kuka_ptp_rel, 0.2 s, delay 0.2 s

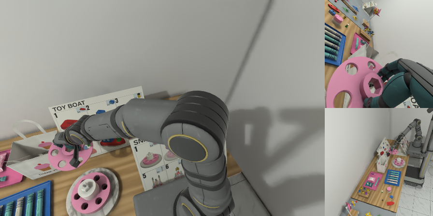R joints -18 11 30 117 -3 7 -12, 380 359 255, 17 8 -98, 53 83 16, 44, tips 12 11 104, 18 69 105, 3 66 105. Torso joints 565. Base. Camera 13 134 775, 63 -22 -75, -33 -94 0

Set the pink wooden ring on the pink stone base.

PTP_REL {A1 -0.55, A2 1.50, A3 -0.31, A4 0.21, A5 -0.05, A6 0.45, A7 0.12}
GRIP(29.0)
